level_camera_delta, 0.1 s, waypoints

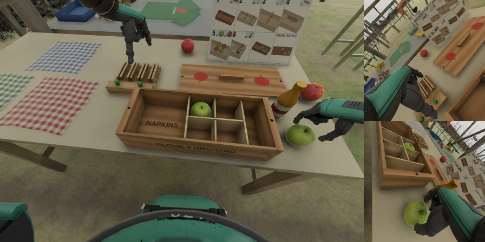R 391 374 216, 1 100 1, -62 0 78, 42, tips 15 8 124, 15 86 126, 6 44 74, -10 40 66, -22 39 59. L -132 243 431, 0 100 -1, -39 -1 -92, 65, tips 15 7 124, 15 -101 125, 6 -44 74, -10 -40 66, -22 -39 59. Base. Head 3 49. Camera 452, -1 83 55, 100 1 0

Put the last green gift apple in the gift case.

R500502499500500501508t500494500i500505500m500500500r500500500l500500500 L500500500500500500499t500500500i500500500m500500499r499500500l500500500 E502500
